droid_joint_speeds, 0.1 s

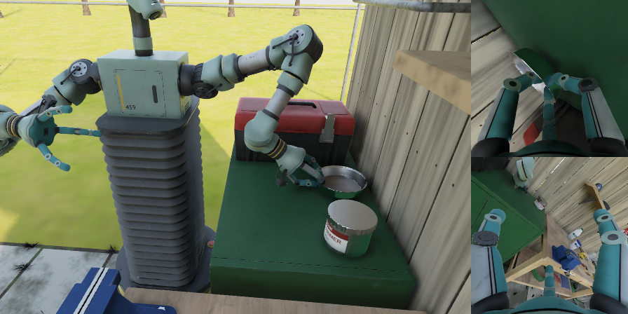R joints 44 46 -32 124 124 -51 54, 431 -48 208, 13 99 -7, 94 -10 31, 142, tips 0 -82 147, 71 41 147, -71 41 147. L joints -34 123 -10 131 -159 102 -51, 295 601 34, -1 80 -60, 1 -60 -80, 17, tips 0 15 147, 15 -9 147, -14 -10 147. Torso joints 334. Camera 1097 408 543, -87 -7 -48, -8 100 1

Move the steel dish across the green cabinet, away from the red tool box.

[0.00, 0.00, 0.00, 0.00, 0.00, 0.00, 0.00, 0.00, 0.000, 0.000, 0.000, 0.000, 0.000, 0.000, 0.000, 0.000, 0.000, 0.00, 0.00, 0.00, 0.00, 0.00, 0.00, 0.00, 1.00, 0.000, -0.015, 0.000, -0.011, 0.008, 0.000, 0.020, 0.009, 0.007, 0.000]
